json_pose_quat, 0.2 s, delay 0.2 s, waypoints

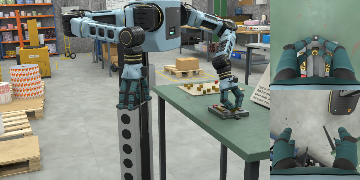R 151 -482 1070, 0 0 -100, 0 100 0, 112, tips 19 -66 131, 19 66 131, -19 66 131, -19 -66 131. L 398 56 918, 36 -23 -90, -74 -66 -13, 15, tips 19 16 131, 19 -16 131, -19 -16 131, -19 16 131. Base. Camera 627 -1361 1369, -46 85 -25, 88 46 -4
{"right": {"position": [0.151, -0.482, 1.070], "rotation": [0.001, 0.000, -1.000, 0.000], "gripper": 0.112, "thumb": [0.019, -0.066, 0.131], "index": [0.019, 0.066, 0.131], "middle": [-0.019, 0.066, 0.131], "ring": [-0.019, -0.066, 0.131]}, "left": {"position": [0.398, 0.056, 0.918], "rotation": [0.030, 0.885, -0.411, 0.219], "gripper": 0.015, "thumb": [0.019, 0.016, 0.131], "index": [0.019, -0.016, 0.131], "middle": [-0.019, -0.016, 0.131], "ring": [-0.019, 0.016, 0.131]}, "base": [0.000, 0.000, 0.000]}

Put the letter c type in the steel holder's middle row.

{"left": {"position": [0.397, 0.055, 0.911], "rotation": [0.042, 0.886, -0.408, 0.214], "gripper": 0.016, "middle": [-0.019, -0.004, 0.127], "ring": [-0.019, 0.005, 0.127]}, "base": [-0.001, 0.000, 0.000]}
